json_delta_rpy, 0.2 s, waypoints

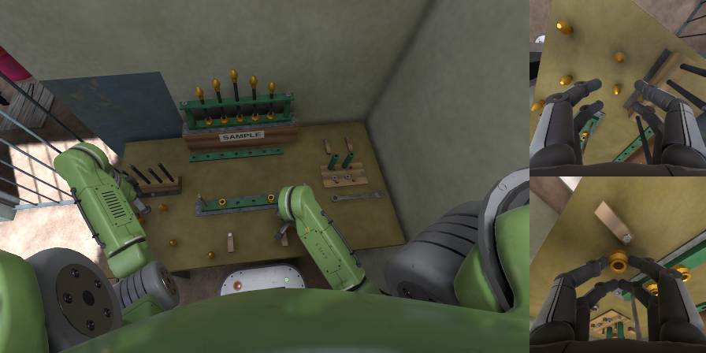R 301 -130 51, 11 -10 -99, 68 74 0, 24, tips 18 -19 146, 18 21 146, -18 7 141, -18 -6 142. L 385 353 129, 0 0 -100, 88 47 0, 46, tips 18 31 147, 18 -31 147, -18 -30 147, -18 30 147. Base. Camera 92 -7 840, 43 -5 -90, -11 -99 0

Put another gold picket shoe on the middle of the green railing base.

{"right": {"position": {"x": 18.7, "y": 23.5, "z": 14.6}, "rotation": {"roll": 0.0, "pitch": 0.0, "yaw": 16.1}, "grip": 0.08, "thumb": {"thumb_x": 0.0, "thumb_y": 10.5, "thumb_z": -3.5}, "index": {"index_x": 0.0, "index_y": -16.0, "index_z": -5.0}, "middle": {"middle_x": 0.0, "middle_y": -0.9, "middle_z": 0.5}, "ring": {"ring_x": 0.0, "ring_y": -0.1, "ring_z": 0.0}}, "left": {"position": {"x": -0.4, "y": 0.2, "z": 0.1}, "thumb": {"thumb_x": 0.0, "thumb_y": 0.5, "thumb_z": 0.0}, "index": {"index_x": 0.0, "index_y": -0.2, "index_z": 0.0}, "middle": {"middle_x": 0.0, "middle_y": 0.2, "middle_z": 0.1}, "ring": {"ring_x": 0.0, "ring_y": 0.3, "ring_z": 0.1}}}
